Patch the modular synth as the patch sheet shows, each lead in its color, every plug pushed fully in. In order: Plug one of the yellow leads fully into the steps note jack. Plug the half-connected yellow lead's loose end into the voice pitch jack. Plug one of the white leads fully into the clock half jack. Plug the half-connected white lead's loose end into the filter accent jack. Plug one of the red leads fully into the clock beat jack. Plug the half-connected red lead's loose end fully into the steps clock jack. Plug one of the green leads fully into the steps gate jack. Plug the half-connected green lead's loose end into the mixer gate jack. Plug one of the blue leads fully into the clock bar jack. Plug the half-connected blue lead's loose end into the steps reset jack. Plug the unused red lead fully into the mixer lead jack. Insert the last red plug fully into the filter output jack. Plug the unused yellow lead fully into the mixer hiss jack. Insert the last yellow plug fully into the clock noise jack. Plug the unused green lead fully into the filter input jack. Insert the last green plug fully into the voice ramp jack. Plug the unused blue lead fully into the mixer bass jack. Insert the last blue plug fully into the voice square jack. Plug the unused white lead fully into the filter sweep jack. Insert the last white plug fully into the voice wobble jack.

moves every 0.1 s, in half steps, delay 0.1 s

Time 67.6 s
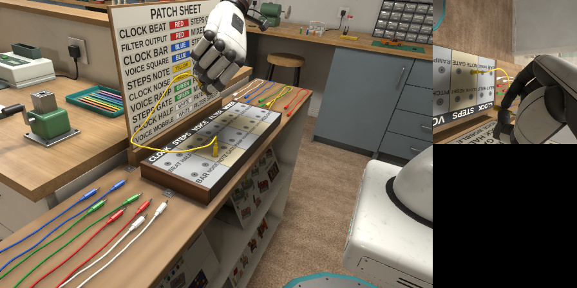C531 R494562416441580496523512403000t525553655i527577657m509564589r486561580l468560573e586463380

R503546517496506499500
R501548507494502494500t501508496i501492496l501500500
R501548501494500494500t501507496i501493496
R500548500494500494500t500504498i500496498
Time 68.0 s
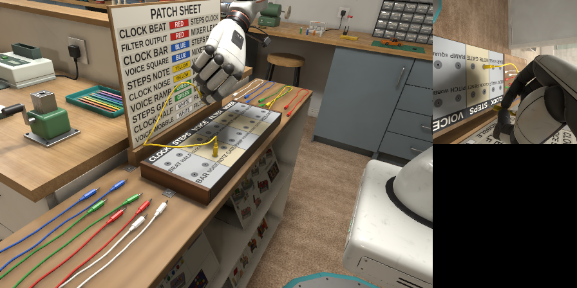C531 R495573421441581495518507402000t525553655i526577657m509564589r486561580l468560572e581468388

R500548500493502493500
R500544500494502494500l501499500
R501538499496500496500t501505498m500500501r500500501
R501520499
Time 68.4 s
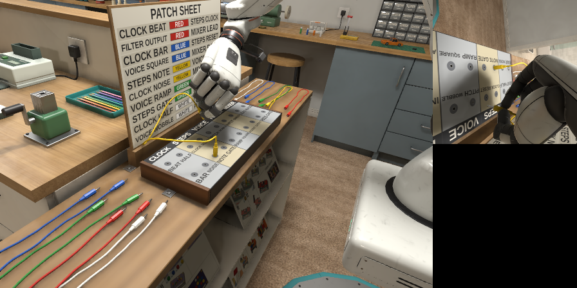C531 R494583421444583491518502402000t524552655i526577657m509564589r486561580l469560572e577471392

hold
R501496499500500500500
Rl500500501
hold
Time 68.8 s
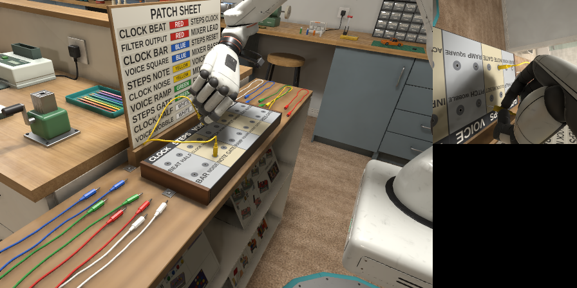C531 R495586421445583490518500402000t525552655i526577657m509564590r486561580l469559573e576473394

hold
hold
R503498497
hold
hold
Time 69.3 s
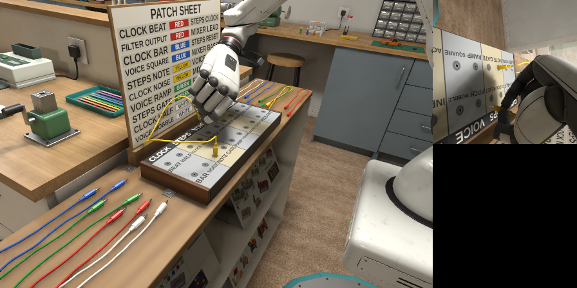C531 R495586421445583490518500402000t525552655i526577657m509564590r486561581l469559573e576473394

hold
R499510499
R496520496
R499522496
R501514499
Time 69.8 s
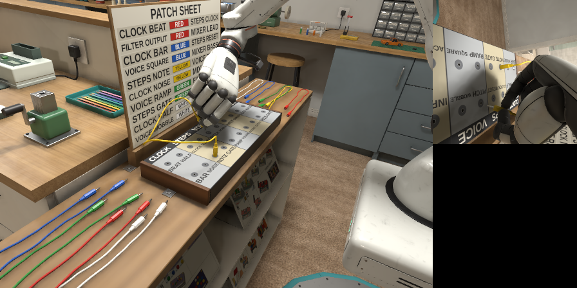C531 R494588421445583490518500402000t525552655i526577657m509564590r486561581l469559573e575474394

R501506499
hold
Rt501506497i501495497r500500499l501500500
R503500500i501494497l501500499
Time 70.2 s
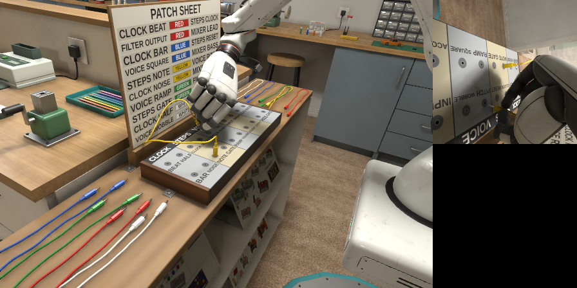C531 R494590420445583490518500402000t524553655i526577657m509564590r486561581l469559573e574474395

Rt501508496i501493496m500500499
R506498500t501509496i501492496
R507496502t501510496i502491495
R510498502
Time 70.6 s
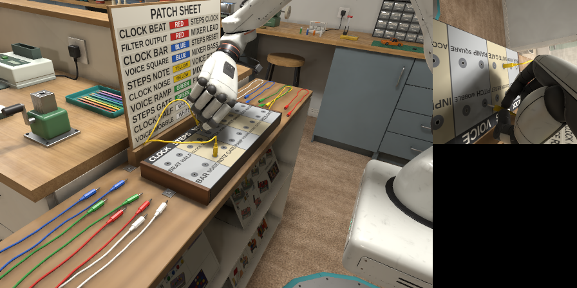C531 R494590421445583490518500402000t524553655i526577657m509564589r486561580l469559572e574474395

R508498500t501507497i501493497r499501499
R507500499t501504498i501496498
R506502500
R506502500m500500501r500499500
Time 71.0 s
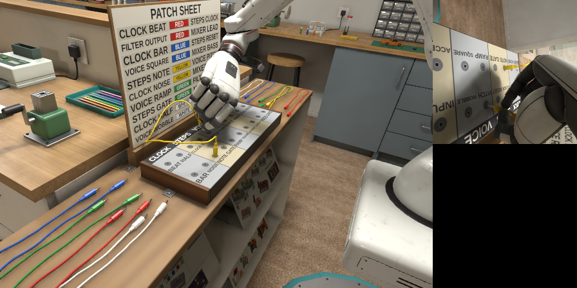C531 R495590421445583490518500402000t524553655i526577657m509564589r485561580l469559572e575474395

R506502500499500501500
R510500502498500507500
R516498502498500513500i500495497
R518498502498500516500
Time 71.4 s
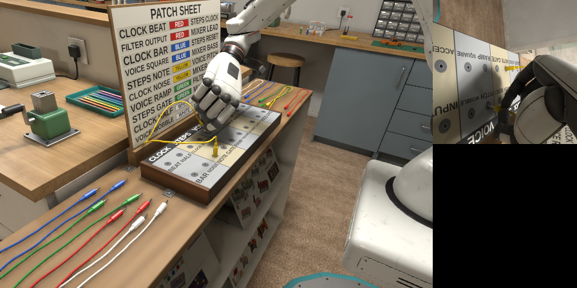C531 R496591421443582490518500402000t525553655i527577657m509564590r486561580l469559572e576474396

R517500503497502517500t501506497i501494497r500501500
R515500505497500517500t501505498i501496498
R517502503497500517500t501506497i501495497
R510502502t501507497i501494496m500500499r500500499
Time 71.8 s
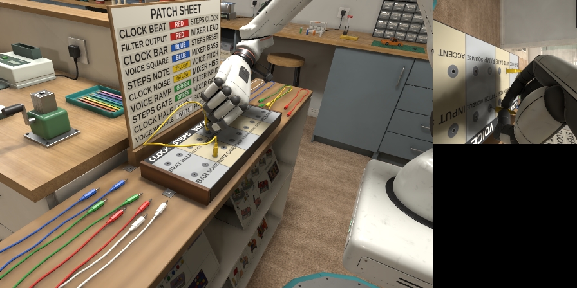C531 R499590422434574488518500402000t524552655i526577657m509564590r486561580l469559572e579473397

Ri501493496
hold
Rt501505498i501495497
Ri501494497
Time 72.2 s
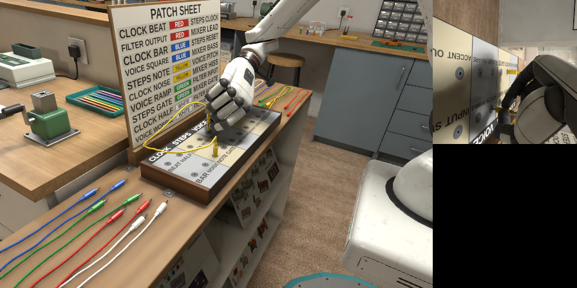C531 R500590422430571488517500402000t524552655i526578657m509564589r486561579l469559572e580473398

Rt502508497i502492496m500500501
R501500501t502512494i502488493r500500501l501500501
R501504501t503517492i503484491
R501506501t503518490i504482489
R501510501r499500499
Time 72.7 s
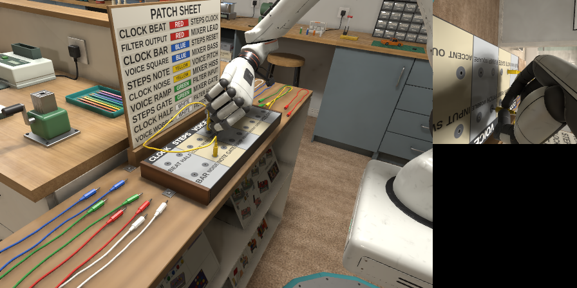C531 R500591423430571488517500402000t525553655i527578657m509564590r486561581l469559573e580474398

R501512501m500500499l500500499
R501510499
R501512499
R501514499
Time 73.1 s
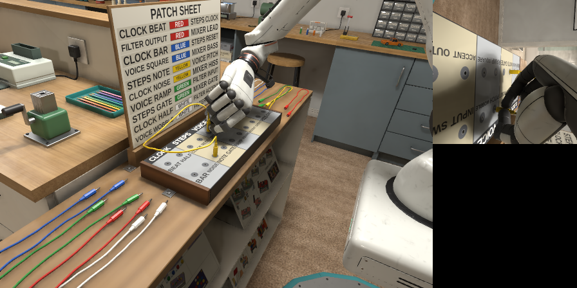C531 R500592423430571488517500402000t524553655i526578658m509564589r485561580l469559572e579474399

R500516500
R500516500
hold
hold
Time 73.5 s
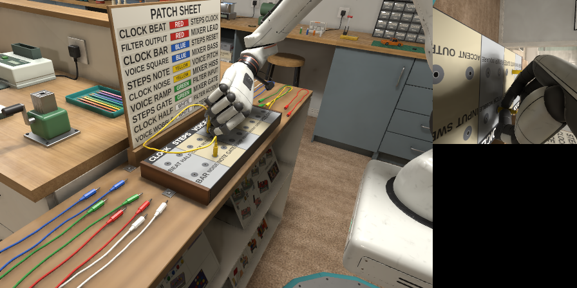C531 R500594423431571488517500402000t523553654i526578658m509564589r485561580l468559572e579475400

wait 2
Rt502509496i502490495
R501500499t500501500i500499500
Rt500499500i500501500
Rt500498500i500502500
R500500500t500497500i500503500
Rt500497500i499503500
Rt501493500i499510499m500499506r500499502l501498504
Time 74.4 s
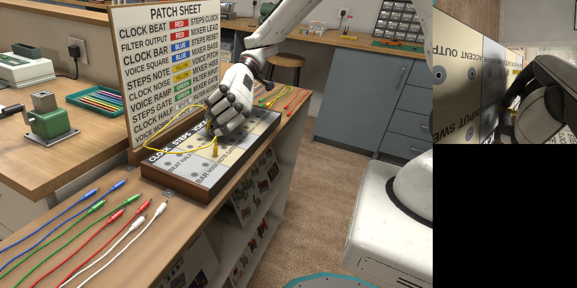C531 R500594423431571488517500402000t523551654i526580658m509564589r485561580l468559572e579475400

Rt501495500i499507499m500499508r501497509l501498505
Rt501497500m500499508r500499507l501498509
R504496499m499500509r500499504l501499507
R513482499501502501500t501500500m499500508r500500503l500500504
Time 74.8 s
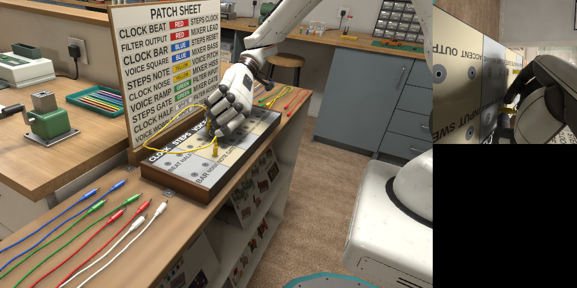C531 R500594423431571488517500402008t523546654i525588657m509563596r486558587l469557578e579475400

R521466502503504503500m500500503r500500503l500500502
R524448502506506503500m500500503r500500503l501500502
R520436498508504503500r500500503l501500502
R510426482510494502500r500500503
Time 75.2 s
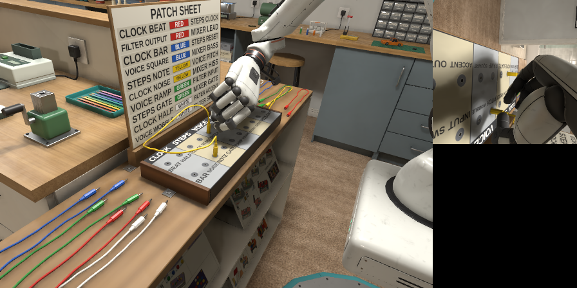C531 R504586424429570493514504401009t524546654i525588657m509562603r486558590l469556583e585468392

R498422463510486496500m500500502r500499502l501499501
R484432446509478486500r500499502
R474444436509472480500
R469452433510470479500
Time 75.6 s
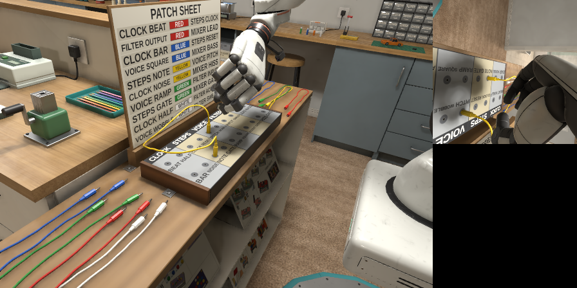C531 R504572416432573491523510403008t524546654i525589657m509562605r486558593l470555584e588463383

R470454432512472480500
R470458432512472480500
R472466433513474479500
R469476433515474478500
